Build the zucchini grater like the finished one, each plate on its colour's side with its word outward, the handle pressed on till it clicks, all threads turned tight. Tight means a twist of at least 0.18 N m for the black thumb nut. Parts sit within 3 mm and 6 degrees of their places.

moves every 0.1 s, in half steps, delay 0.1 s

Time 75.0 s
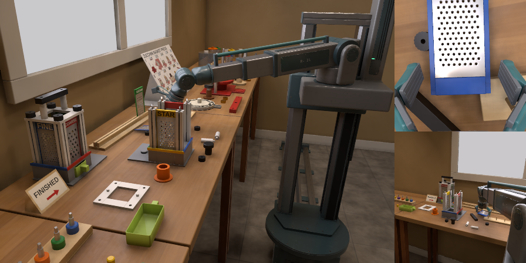C522 R464621565456590507535509593092e513566567

hold
R500500500500500500478
hold
hold
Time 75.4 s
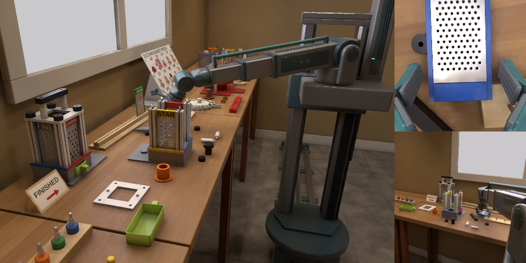C522 R464622565456590507535509593092e513567567

hold
hold
hold
hold
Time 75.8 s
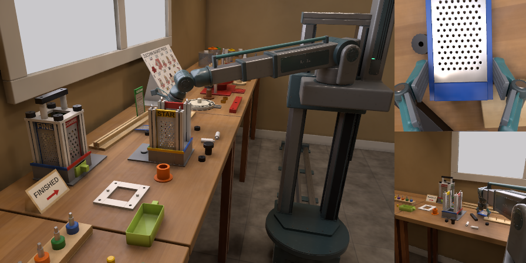C522 R464622565456590507535509593076e513567567

R500500500500500500493
R500500500500500500504
hold
hold
hold
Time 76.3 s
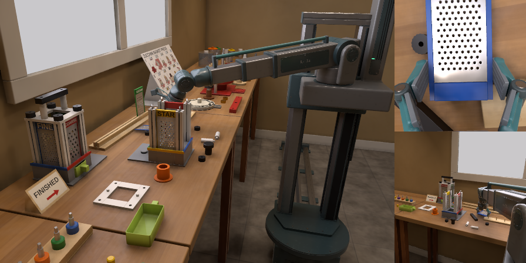C522 R464622565456590507535510593076e513567567

hold
R501480499
R504460499
R503452497506490500500
R500458500513478502500
R490466501527458502500
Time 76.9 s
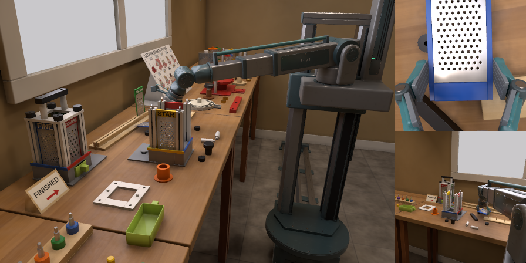C522 R464617565456590507534509594076e513563567

R482466501538440506500
R476464501549426506500
R472462502556418505500
R469460502561416504500
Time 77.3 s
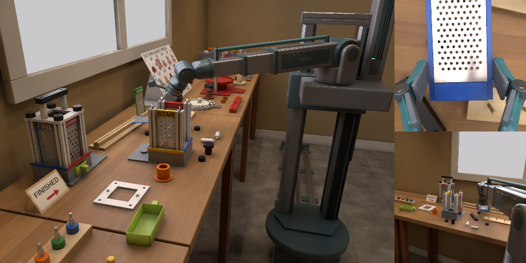C522 R462611565451587510504491599076e514560566

R466458502564416501500
R465456503566416501500
R460454504568418500500
R457452504569420498500
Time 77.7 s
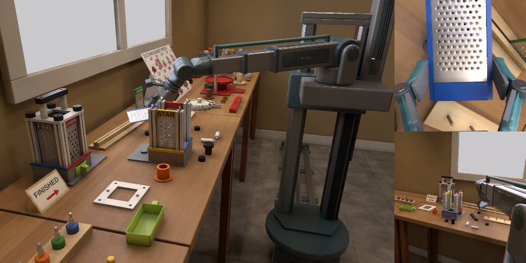C522 R456604565444581515459457580076e512556564

R456452503571422497500
R455452501574422497500
R453454503575424496500
R450456502577426494500
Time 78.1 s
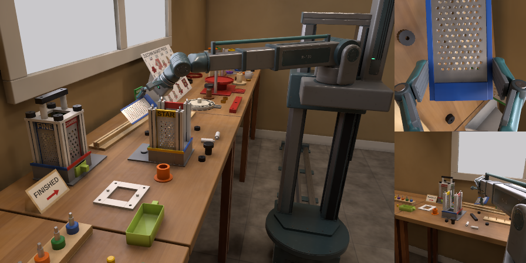C522 R449596566437575519431434530076e509553562

R450460502578428493500
R449466501580430492500
R448472499581432493500
R448480499582434492500
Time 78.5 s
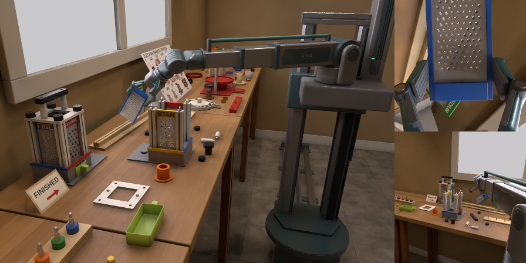C522 R441589566430568523429437469076e504550560

R449488498584436490500
R455496498581442490500
R460504499575448490500
R466508499564458492500
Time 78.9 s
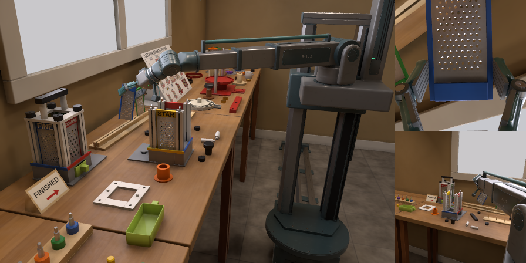C522 R432587566424559526448468421076e499552558

R475510499551468493500
R483518499531480495500
R492526500
R497524500504496499500
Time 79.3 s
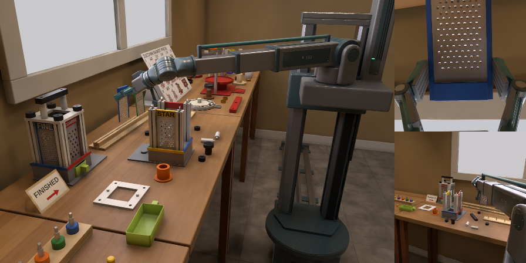C522 R427588566420553528465498406076e496556557

hold
hold
hold
hold
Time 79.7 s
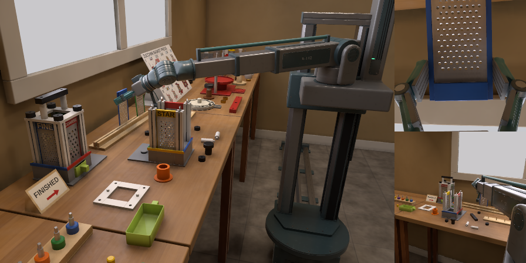C522 R427591566420553528467500406076e496559557

R501504501
R501506501
R501510501
R500512500
R500512500
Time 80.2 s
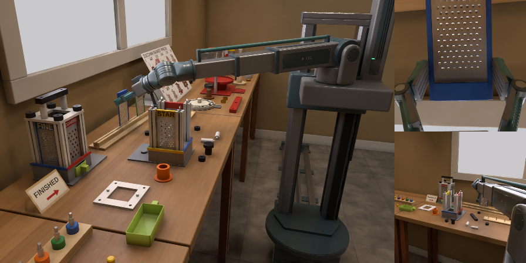C522 R427592566420553528467500406076e496560557

R500512500
R500512500
R500514500
R500514500
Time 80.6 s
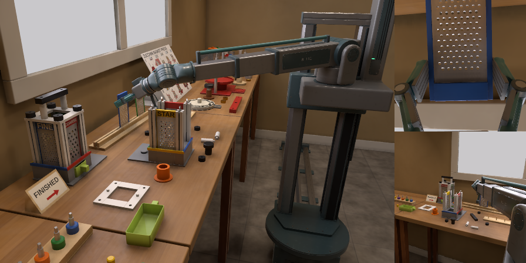C522 R427594566420553528467500406076e496562557

R500514500
R500512500
R500510500
R500508500
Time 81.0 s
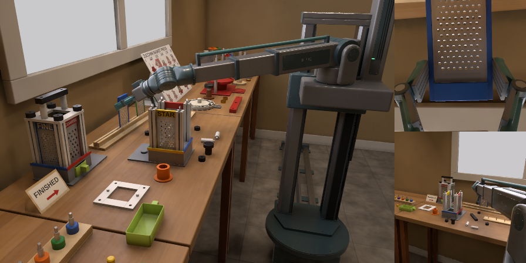C522 R427597566420553528467500406076e496564557

hold
hold
hold
R500498500501500501516
hold
